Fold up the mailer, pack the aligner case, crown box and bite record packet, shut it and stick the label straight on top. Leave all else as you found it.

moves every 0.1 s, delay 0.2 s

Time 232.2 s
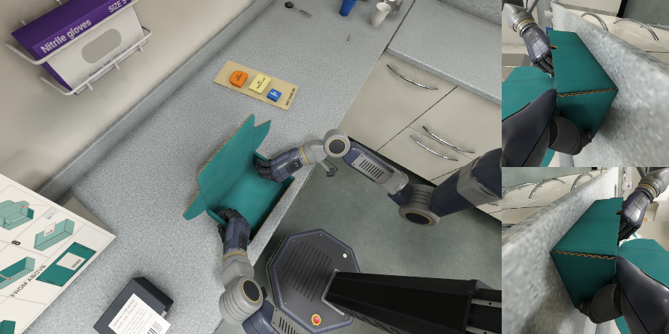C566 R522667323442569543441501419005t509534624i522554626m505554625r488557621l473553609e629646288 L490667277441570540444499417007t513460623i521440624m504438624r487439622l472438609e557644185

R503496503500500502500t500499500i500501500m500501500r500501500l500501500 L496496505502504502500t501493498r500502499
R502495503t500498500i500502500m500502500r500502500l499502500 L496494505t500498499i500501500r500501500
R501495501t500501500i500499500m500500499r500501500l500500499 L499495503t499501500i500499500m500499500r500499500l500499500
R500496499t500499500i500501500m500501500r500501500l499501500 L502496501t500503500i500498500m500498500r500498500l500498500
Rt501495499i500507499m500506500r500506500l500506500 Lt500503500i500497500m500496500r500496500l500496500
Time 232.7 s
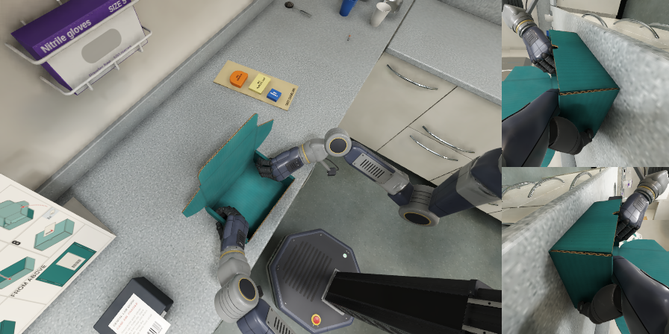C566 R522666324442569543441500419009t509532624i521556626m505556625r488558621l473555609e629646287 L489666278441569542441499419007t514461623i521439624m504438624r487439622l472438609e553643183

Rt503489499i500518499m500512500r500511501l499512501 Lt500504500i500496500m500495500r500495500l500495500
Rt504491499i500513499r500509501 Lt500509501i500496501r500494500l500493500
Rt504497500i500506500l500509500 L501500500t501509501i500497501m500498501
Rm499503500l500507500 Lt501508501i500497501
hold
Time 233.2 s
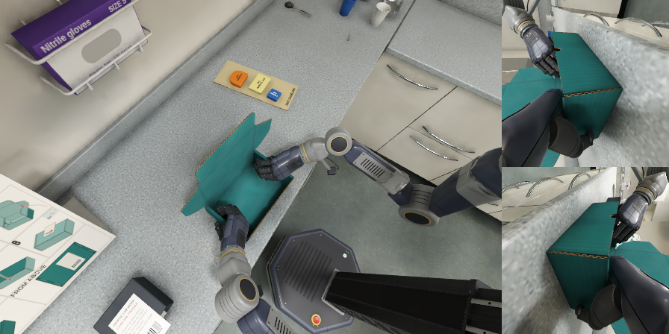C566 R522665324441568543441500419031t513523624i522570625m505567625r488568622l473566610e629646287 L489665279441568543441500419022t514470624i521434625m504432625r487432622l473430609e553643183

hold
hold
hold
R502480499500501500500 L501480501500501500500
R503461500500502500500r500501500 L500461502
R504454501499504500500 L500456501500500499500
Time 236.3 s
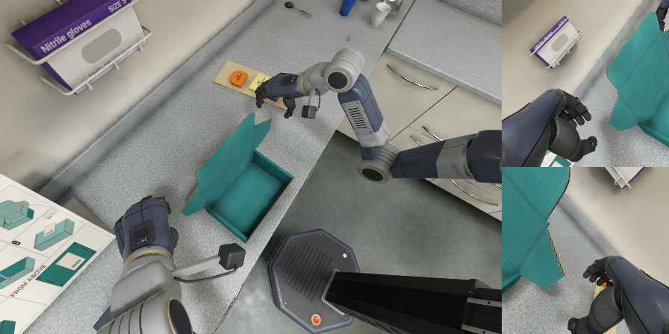C566 R525637360499600506412496547074t514503624i521591625m504591625r487592622l472593608e599636316 L467610269493599516543517412027t515474624i521432625m504432625r487431622l473429609e508616186

R500507508
R501501502500501500500
hold
hold
B500499501
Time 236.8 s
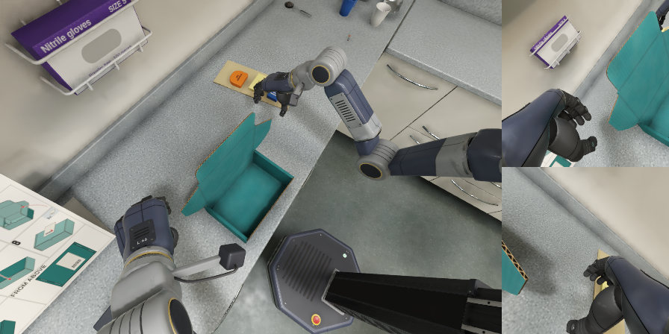C566 R525643366500600500417500556078t515501624i521593626m504593625r487594622l472595607e599636317 L467610268492598516543517411027t515474624i521432625m504432625r487431622l473429609e508616186

B505492508
B513480520
B521467532
B525459540
B527458542
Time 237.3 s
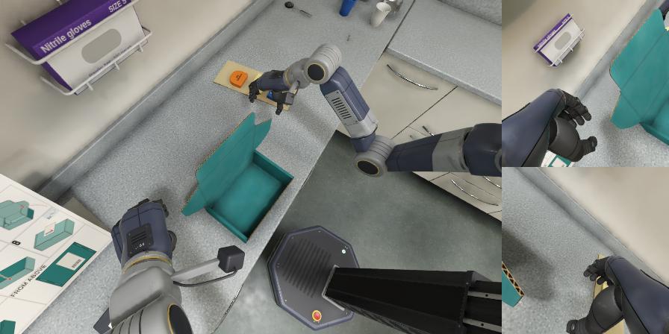C566 R516642371500600501413500550078t515501624i521593626m504593625r487594622l472595607e594636325 L465610269491598515549518415027t515474624i521432625m504432625r487431622l473429609e511616190

B524462538
B518471529
B510485516
hold
hold
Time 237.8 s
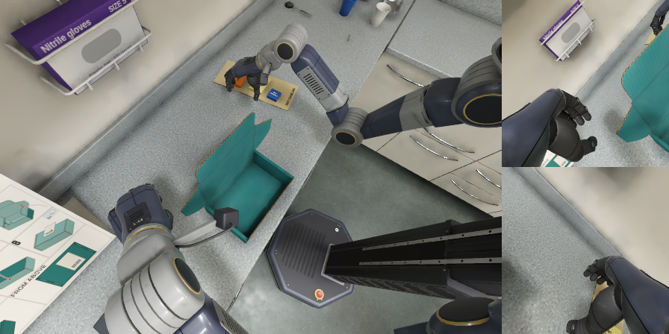C566 R502643380500600500408501540078t515501624i521593626m504593625r487594622l472595607e584636343 L463610274490599513558517420027t515474624i521432625m504432625r487431622l473429609e518616198

hold
hold
hold
hold
hold
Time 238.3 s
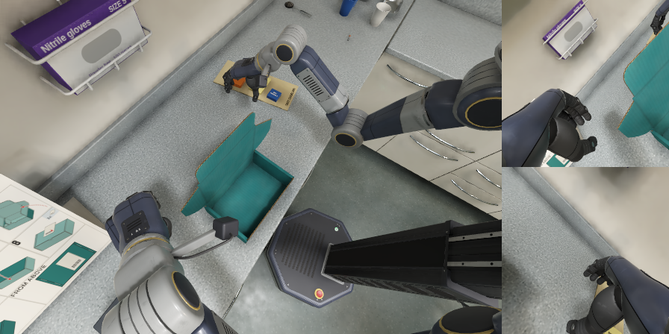C566 R502643378500600500408500540078t515501624i521593626m504593625r487594622l472595607e583636343 L463610272490598514558517420027t515474624i521432625m504432625r487431622l473429609e517616198

hold
hold
R501500502
R499503519
R498506536
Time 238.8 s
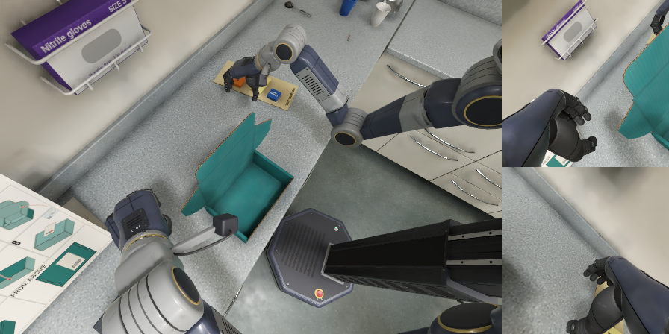C566 R502643379500600500408500540078t515501624i521593626m504593625r487594622l472595607e583636343 L463610272490598514558517420027t515474624i521432625m504432625r487431622l473429609e517616198

R498507543
R498507543
R498506543
R498506542
R498506540500500501500
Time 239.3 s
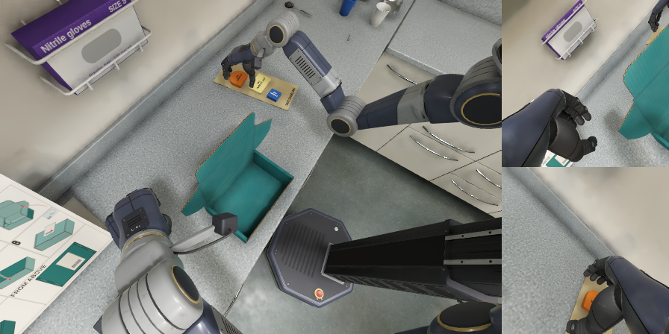C566 R499647401501600500408501540078t515501624i521593626m504593625r487594622l472595607e579630352 L462610272490598514558517420027t515474624i521432625m504432625r487431622l473429609e517616198

R498506536
R499504528
R500503520
R500501510
hold
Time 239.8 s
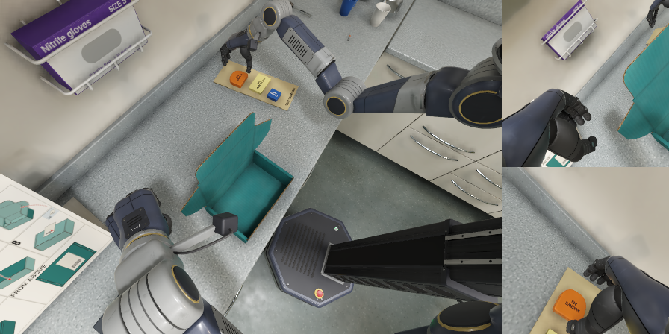C566 R497650419501600499408501540078t515501624i521593626m504593625r487594622l472595607e576621360 L463610272490598514558517420027t515474624i521432625m504432625r487431622l473429609e517616198

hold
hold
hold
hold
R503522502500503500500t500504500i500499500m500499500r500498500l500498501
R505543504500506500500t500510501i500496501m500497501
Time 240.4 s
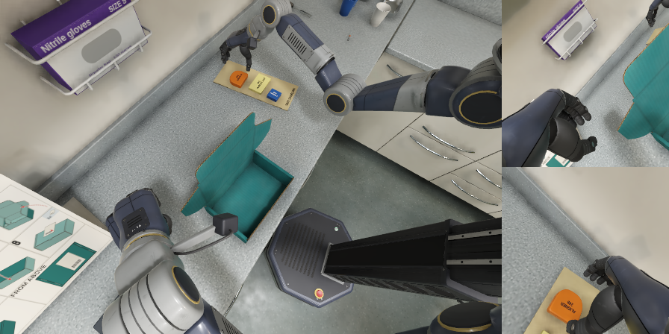C566 R497650419500600500408500540078t515501624i521593626m504593625r487594622l472595607e576621361 L463610272490598514558517420027t515474624i521432625m504432625r487431622l473429609e517616198

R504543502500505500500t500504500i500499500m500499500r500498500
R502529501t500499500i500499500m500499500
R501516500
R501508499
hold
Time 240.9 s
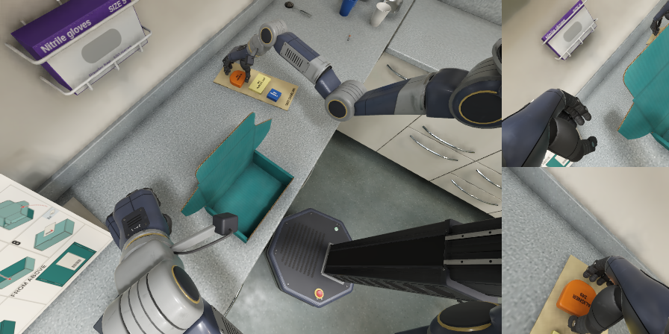C566 R498667421500600500411500546072t515505624i521591626m504592625r487592622l472593608e578625358 L463610272490599514558517420027t515474624i521432625m504432625r487431622l473429609e517616198

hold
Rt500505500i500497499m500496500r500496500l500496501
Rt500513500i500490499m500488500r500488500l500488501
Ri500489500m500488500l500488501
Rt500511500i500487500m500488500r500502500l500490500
